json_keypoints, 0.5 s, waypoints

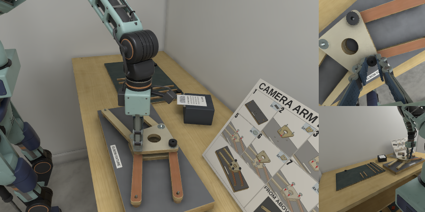R 447 -406 96, 0 1 -100, -34 -94 -1, 23. Base. Camera 302 -897 541, 33 78 -53, 93 -36 5
{"arm": {"points": [447.5, -406.8, 215.6, 454.7, -385.6, 95.7, 440.0, -425.8, 95.4]}, "base": [0.0, 0.0, 0.000]}

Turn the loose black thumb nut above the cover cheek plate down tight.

{"arm": {"points": [448.9, -407.8, 215.4, 458.9, -380.1, 95.5, 437.5, -433.6, 95.2]}, "base": [-0.1, 0.1, 0.000]}
